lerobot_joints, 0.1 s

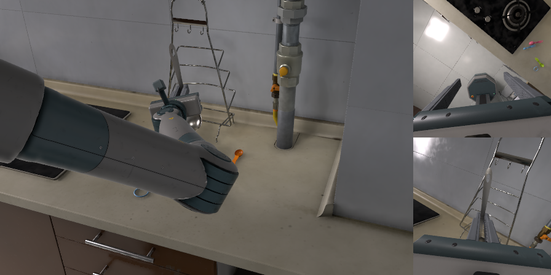R joints -1 54 -5 82 -43 -24 -92, 656 -746 181, 89 -45 -11, -42 -88 20, 11. L joints 109 3 -97 77 -71 89 -107, 610 -88 420, 0 0 -100, 0 -100 0, 128. Torso joints 829. Camera -503 -360 751, 80 -31 -51, -38 -92 -4
{"right_j1.pos": -1.2, "right_j2.pos": 53.6, "right_j3.pos": -4.8, "right_j4.pos": 82.5, "right_j5.pos": -42.8, "right_j6.pos": -23.7, "right_j7.pos": -91.6, "right_grip.pos": 9, "left_j1.pos": 108.7, "left_j2.pos": 2.9, "left_j3.pos": -96.8, "left_j4.pos": 77.3, "left_j5.pos": -70.6, "left_j6.pos": 88.6, "left_j7.pos": -106.9, "left_grip.pos": 100, "t1.pos": 828.6}

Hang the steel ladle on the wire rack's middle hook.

{"right_j1.pos": 3.2, "right_j2.pos": 43.9, "right_j3.pos": -0.5, "right_j4.pos": 80.7, "right_j5.pos": -51.8, "right_j6.pos": -31.1, "right_j7.pos": -89.3, "right_grip.pos": 0, "left_j1.pos": 108.7, "left_j2.pos": 2.9, "left_j3.pos": -96.8, "left_j4.pos": 77.3, "left_j5.pos": -70.6, "left_j6.pos": 88.6, "left_j7.pos": -106.9, "left_grip.pos": 100, "t1.pos": 828.6}
